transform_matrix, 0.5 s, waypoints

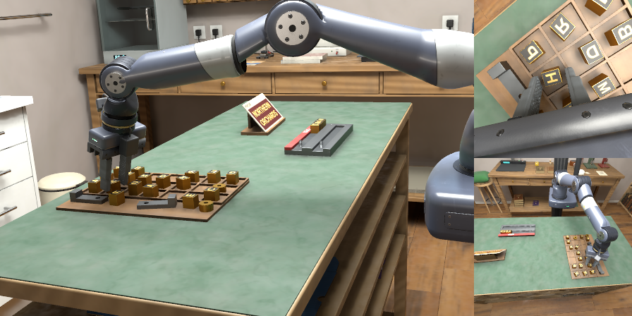R 776 179 891, 26 -6 -96, -21 -98 0, 36. Base. Camera 13 1096 1243, 45 -86 -26, -89 -45 -6
matrix: 0.941 -0.212 0.264 0.776 -0.204 -0.977 -0.059 0.179 0.271 0.002 -0.963 0.891; gripper: 0.036
base: 0.000 0.000 0.000

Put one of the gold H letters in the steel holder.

matrix: 0.941 -0.212 0.264 0.776 -0.203 -0.977 -0.059 0.179 0.270 0.002 -0.963 0.891; gripper: 0.000
